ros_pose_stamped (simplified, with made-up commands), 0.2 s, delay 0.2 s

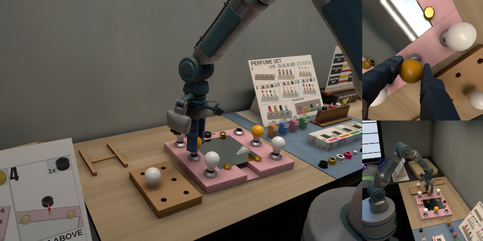R 515 190 82, 0 -1 -100, -64 77 -1, 40. Base. Camera -196 572 514, 83 -40 -39, -42 -91 4
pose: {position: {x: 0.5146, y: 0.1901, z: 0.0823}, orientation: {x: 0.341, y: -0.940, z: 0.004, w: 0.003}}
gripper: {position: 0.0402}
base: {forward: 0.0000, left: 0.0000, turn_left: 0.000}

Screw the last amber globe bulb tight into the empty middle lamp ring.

pose: {position: {x: 0.5355, y: 0.1960, z: 0.0827}, orientation: {x: -0.151, y: -0.989, z: -0.002, w: 0.003}}
gripper: {position: 0.0305}
base: {forward: -0.0001, left: 0.0000, turn_left: 0.000}
